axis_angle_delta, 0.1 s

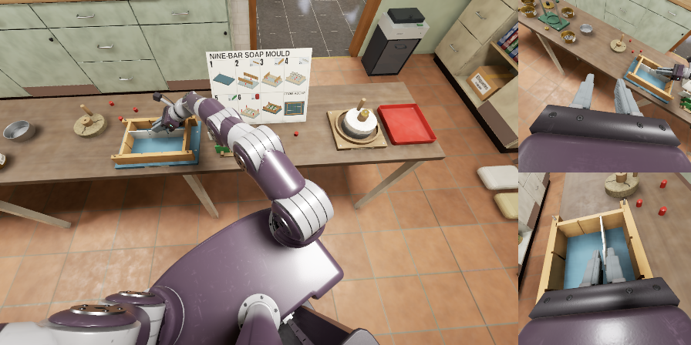R 712 0 84, 42 72 -55, 86 -50 0, 13. L 437 404 390, 82 -6 -57, -9 -100 -1, 39. Base. Camera -4 -35 769, 39 -26 -88, -56 -83 0

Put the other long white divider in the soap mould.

right position: -0.6 -0.8 2.8; rotation: 0.78 -0.61 0.14 0.1
left position: 0.0 0.0 0.0; rotation: 0.52 -0.85 -0.02 0.1
base: 0.0 0.0 0.0
